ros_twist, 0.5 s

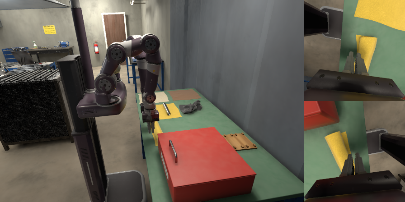R 279 -191 61, -1 0 -100, -100 2 1, 10. L 280 -69 60, 0 1 -100, 100 -1 0, 10. Base. Camera 182 -1056 631, 12 91 -40, 99 -14 -4

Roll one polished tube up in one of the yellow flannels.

right_twist: {linear: {x: 0.053, y: 0.000, z: 0.009}, angular: {x: 0.00, y: 0.00, z: 0.00}}
right_gripper: {position: 0.010}
left_twist: {linear: {x: 0.053, y: -0.001, z: 0.008}, angular: {x: 0.00, y: 0.00, z: 0.00}}
left_gripper: {position: 0.010}
cmd_vel: {linear: {x: 0.000, y: 0.000}, angular: {z: 0.000}}
